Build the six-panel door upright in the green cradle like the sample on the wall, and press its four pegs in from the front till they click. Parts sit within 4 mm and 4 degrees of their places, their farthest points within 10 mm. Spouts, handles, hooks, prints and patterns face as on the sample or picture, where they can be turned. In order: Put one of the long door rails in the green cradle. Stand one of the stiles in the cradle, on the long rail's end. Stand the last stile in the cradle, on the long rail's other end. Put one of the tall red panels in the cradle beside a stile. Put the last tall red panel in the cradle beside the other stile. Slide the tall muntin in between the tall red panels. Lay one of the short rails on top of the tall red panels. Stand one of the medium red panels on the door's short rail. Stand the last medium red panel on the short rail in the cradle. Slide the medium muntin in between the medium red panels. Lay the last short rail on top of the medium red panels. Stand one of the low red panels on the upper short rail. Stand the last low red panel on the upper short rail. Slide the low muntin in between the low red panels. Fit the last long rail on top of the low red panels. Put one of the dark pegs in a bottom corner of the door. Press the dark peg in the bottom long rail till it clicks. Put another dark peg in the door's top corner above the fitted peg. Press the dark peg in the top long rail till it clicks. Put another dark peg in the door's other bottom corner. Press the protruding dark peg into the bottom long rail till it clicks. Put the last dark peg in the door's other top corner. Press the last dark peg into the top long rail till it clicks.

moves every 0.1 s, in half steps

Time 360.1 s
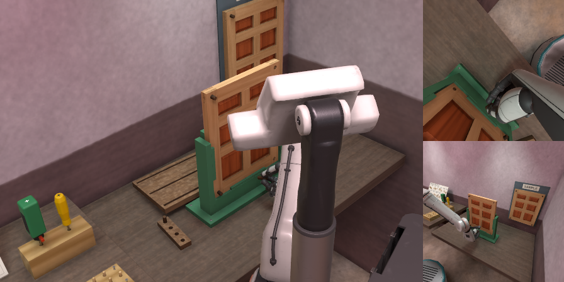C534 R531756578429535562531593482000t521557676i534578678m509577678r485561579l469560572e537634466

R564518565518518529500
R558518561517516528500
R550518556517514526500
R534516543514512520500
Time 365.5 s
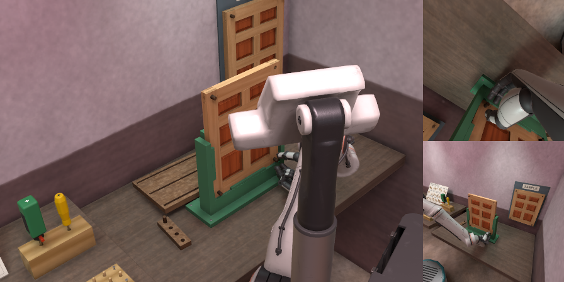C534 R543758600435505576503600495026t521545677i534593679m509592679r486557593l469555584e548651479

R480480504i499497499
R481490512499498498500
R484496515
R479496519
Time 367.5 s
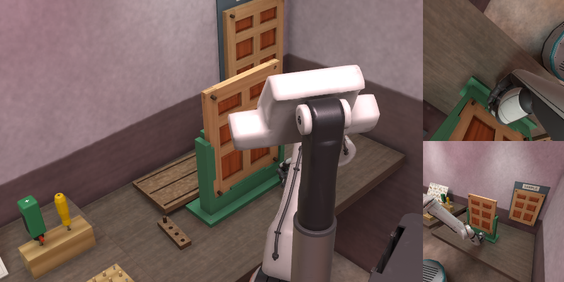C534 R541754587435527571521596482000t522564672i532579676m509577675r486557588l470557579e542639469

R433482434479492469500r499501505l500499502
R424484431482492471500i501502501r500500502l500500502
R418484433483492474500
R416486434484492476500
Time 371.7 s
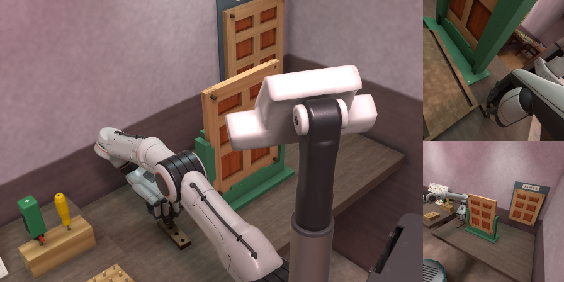C534 R444771553501600500591499458014t521549677i534584678m509584678r486557594l470556584e469678481

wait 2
Rt500506500i500494500m500495500
hold
Rt500506500i500493500m500495500
Rt500505500i499493500m500495500
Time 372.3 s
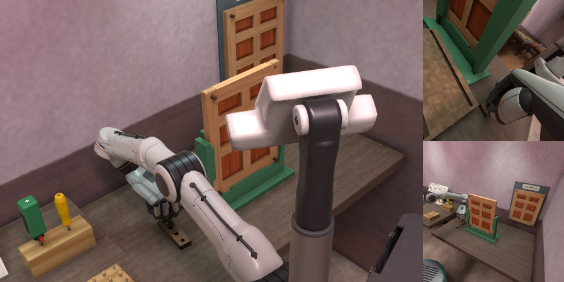C534 R444771553501600500591499458004t522554677i534579679m509579678r486557594l470556584e469678481

Rt499500500m500495500
Rt500502499i499497499m500499499
Rt500506498i499497498m500499498r500501498l501500499
Rt501510497i499497498m500498498r500500496l501501496
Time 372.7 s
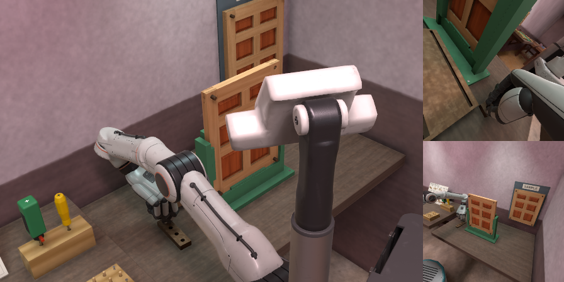C534 R444771553501600500591499458002t521554677i534576679m509577678r486557594l470556584e469678481

Rt501508497i499496498r500500496
Rt501508498r500500496l501501496
Rr500500496l501501497
Rr500500496l500501497
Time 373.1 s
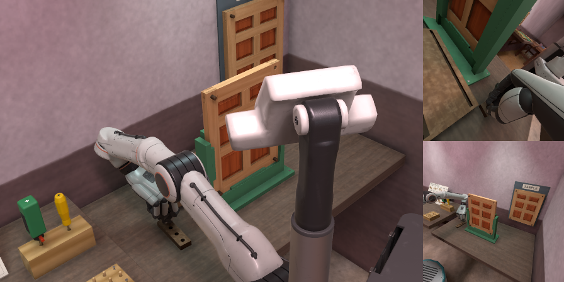C534 R444771553501600500591499458000t521556677i534576678m509578678r486557588l470557579e469678481

Rr499501496l500501497
R502490499r499501496l500501497
R502476499
R505454496503500501500r500501496l500501497
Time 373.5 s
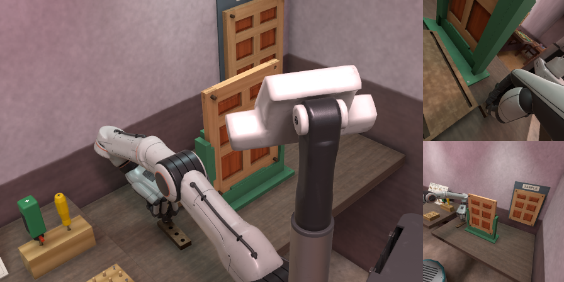C534 R444769553500600500591499458000t521556677i534576678m509578678r486558584l470558575e469677481

R512434493506500504500
R522420489510502509500
R533414485513502510500r500502498l500500499
R542412481513502510500
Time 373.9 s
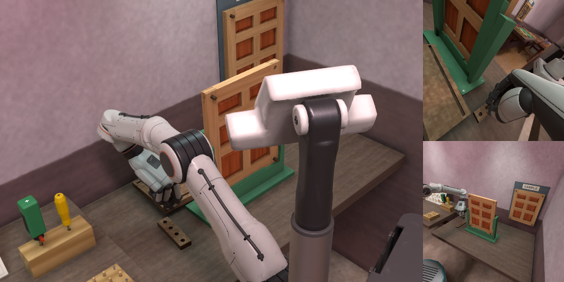C534 R448753552495600507590508458000t521556677i534576678m509578678r486559581l469559573e476656474

R548412479513504510500
R556412478515504511500r499502499
R564412477516504513500
R570414477514504514500
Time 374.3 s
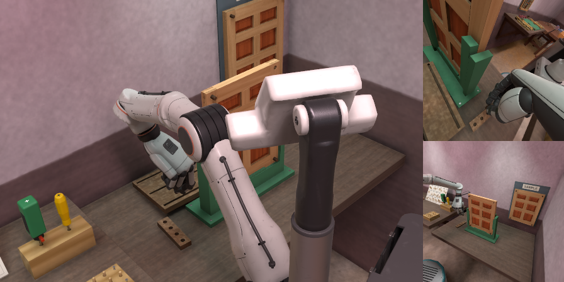C534 R460734548485597520588522458000t521556677i534576678m509578678r486561579l469559572e489634461

R572418481514504514500
R576422485513504516500
R582428489512506519500
R589432497513508523500
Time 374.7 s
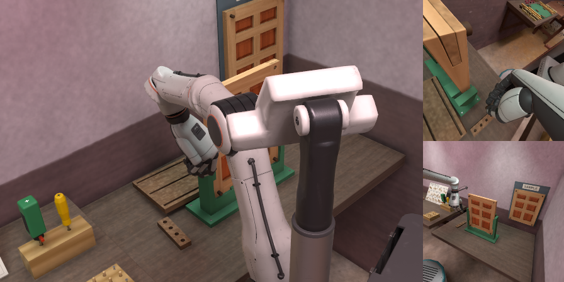C534 R475717546473591531582539458000t521556677i534576678m509578678r485561579l469559572e504621444

R593436507512510525500
R595440517511510528500
R591446529512510530500
R588452539512510530500
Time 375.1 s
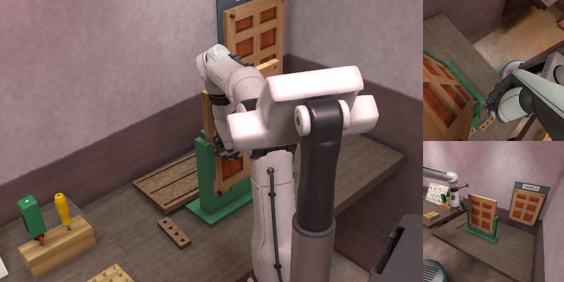C534 R495703550456580542568560457000t521556677i534576678m509578678r485561579l469559572e515616433

R582456545513510527500
R582458550514512529500
R579460553514512531500
R578462556516510530500
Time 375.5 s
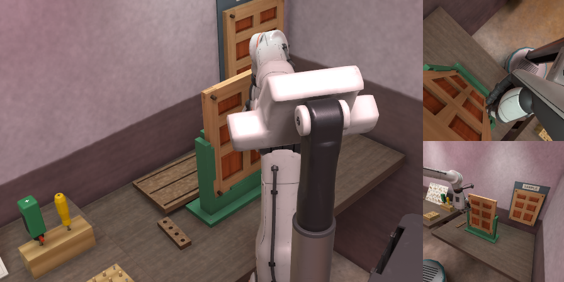C534 R512693562443563553548578459000t521556677i534576678m509578678r485561579l469559572e521617435

R576464556518510529500
R574466557519510531500
R573466560519510531500
R569468561519510531500
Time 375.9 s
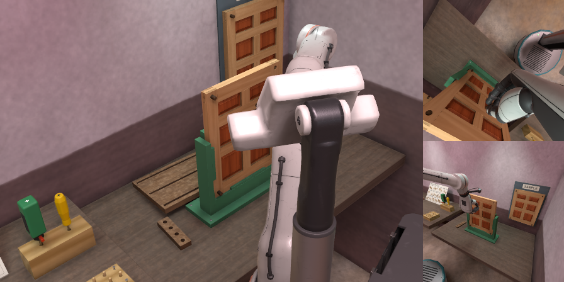C534 R528684576435541564525591467000t521556677i534576678m509578678r485561579l469559572e528620444

R565470563519510531500
R563472561519510531500
R557472557518510529500
R548476550517508528500
